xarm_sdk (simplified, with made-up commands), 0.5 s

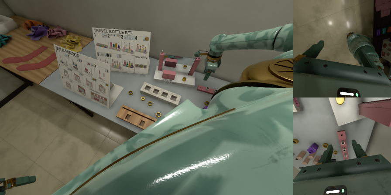R 254 -619 145, -13 -9 -99, 62 -78 -1, 60. L 270 398 187, 0 -1 -100, 0 -100 1, 110. Base. Head -35 60. Camera 90 -38 658, 41 -29 -87, -57 -82 0
right.set_servo_cartesian([254.0, -619.3, 145.4, -179.6, 9.1, 38.5])
right.set_gripper_position(464)
left.set_servo_cartesian([270.4, 398.0, 187.4, 179.7, -0.3, 0.0])
left.set_gripper_position(850)
base.move(0.0, 0.0, 0.0)
head.move(-34.9, 60.0)

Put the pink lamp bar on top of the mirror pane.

right.set_servo_cartesian([163.0, -674.5, 85.4, -179.6, 13.8, 36.1])
left.set_servo_cartesian([270.5, 398.1, 187.3, 179.7, -0.3, 0.0])
base.move(-0.1, -0.1, 0.0)
